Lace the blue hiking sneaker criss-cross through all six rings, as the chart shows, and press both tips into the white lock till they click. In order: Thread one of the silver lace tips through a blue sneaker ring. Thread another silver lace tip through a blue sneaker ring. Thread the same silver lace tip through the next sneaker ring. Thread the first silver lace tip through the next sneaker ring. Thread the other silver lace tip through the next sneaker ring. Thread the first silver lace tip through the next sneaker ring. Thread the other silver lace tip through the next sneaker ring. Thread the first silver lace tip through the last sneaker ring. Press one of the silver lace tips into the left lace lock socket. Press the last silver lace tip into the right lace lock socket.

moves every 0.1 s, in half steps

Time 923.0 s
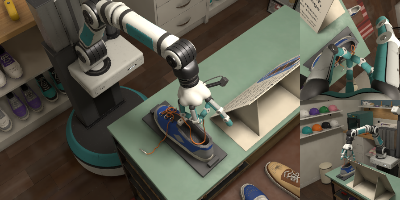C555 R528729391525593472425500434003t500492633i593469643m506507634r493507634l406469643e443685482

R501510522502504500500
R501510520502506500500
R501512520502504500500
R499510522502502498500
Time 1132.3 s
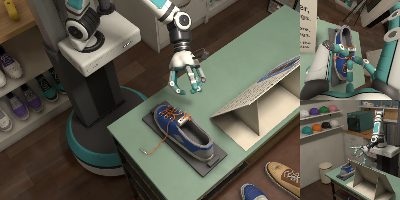C555 R518731418507557418402519504020t500482632i613463629m511514632r489515633l387463629e435639503

R478496495518530457500
R472498493523542445500
R468498492527550439500
R466496492529554438500
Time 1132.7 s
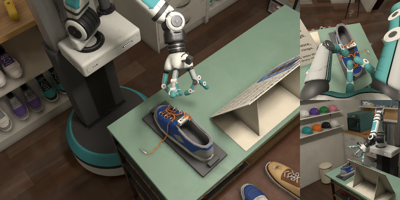C555 R513731416508567426422551537020t500482632i613463629m511514632r489515633l387463629e430637504

R466496492529558440500
R466496492529560442500
R466496492529562444500
R466498492529564446500
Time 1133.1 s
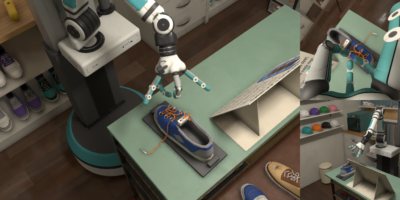C555 R507731415510576436468563571020t500482632i613463629m511514632r489515633l387463629e424637505

R466498492529566450500
R465498490530566454500
R463502484530562460500
R457510474532556468500
